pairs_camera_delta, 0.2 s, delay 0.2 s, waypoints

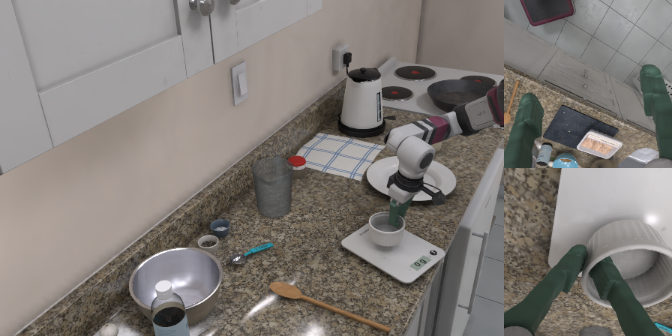R 376 132 1342, -5 79 62, -75 38 -55, 5. L 470 133 607, 6 86 51, 20 49 -85, 100. Camera 1803, -6 -86 -50

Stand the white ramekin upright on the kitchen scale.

R: position x=+1 y=+5 z=+1 rotation rx=-0.2 ry=-0.1 rz=+0.1 grip=-5 | L: position x=+0 y=+0 z=+0
